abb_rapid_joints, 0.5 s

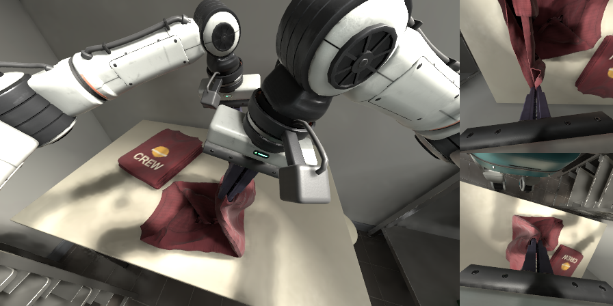R joints 94 23 -64 123 97 -95 111, 325 7 302, 13 30 -94, 14 94 32, 4. L joints 99 12 -77 83 83 -90 61, 537 -25 301, 30 -18 -94, 18 97 -13, 4. Torso joints 404. Base. Head 0 42. Camera 154 1 560, 74 0 -67, 0 -100 0
T_ROB_R: MoveAbsJ [93.6,23.3,-64.3,123.4,96.8,-94.9,111.1], vmax, fine, tool0;
T_ROB_R: g_MoveTo 3.6;
T_ROB_L: MoveAbsJ [98.5,12.5,-76.7,83.0,83.0,-90.3,61.1], vmax, fine, tool0;
T_ROB_L: g_MoveTo 3.6;
Set_torso [404.0];
Set_base [0.0,0.0,0.0];
Set_head [0.0,42.1];

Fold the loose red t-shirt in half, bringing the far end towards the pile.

T_ROB_R: MoveAbsJ [89.1,15.5,-71.0,120.1,86.3,-88.6,113.2], vmax, fine, tool0;
T_ROB_R: g_MoveTo 0.0;
T_ROB_L: MoveAbsJ [94.0,21.5,-78.0,88.7,83.1,-89.2,57.4], vmax, fine, tool0;
T_ROB_L: g_MoveTo 5.4;
